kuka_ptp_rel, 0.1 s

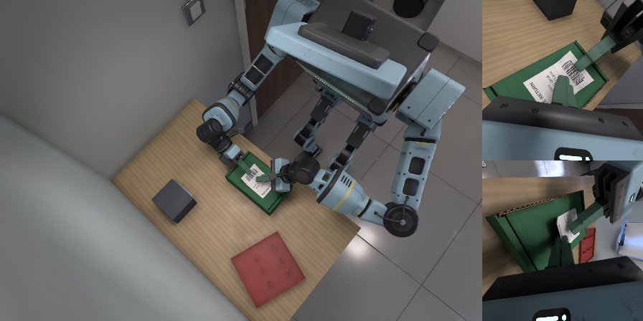R joints 59 18 -17 100 76 -95 40, 507 -84 892, -1 79 -61, -1 61 79, 0. L joints 92 31 -80 117 -139 54 46, 500 -30 887, 45 -61 -65, -73 -67 11, 0. Torso joints 395. Base. Camera 728 247 2040, -19 -31 -93, -68 73 -10

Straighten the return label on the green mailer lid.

R: PTP_REL {A1 0.01, A2 0.00, A3 -0.02, A4 -0.09, A5 0.00, A6 0.02, A7 -0.06}
R: GRIP(0.0)
L: PTP_REL {A1 -0.49, A2 -0.27, A3 -0.30, A4 -0.46, A5 -0.66, A6 -0.37, A7 0.07}
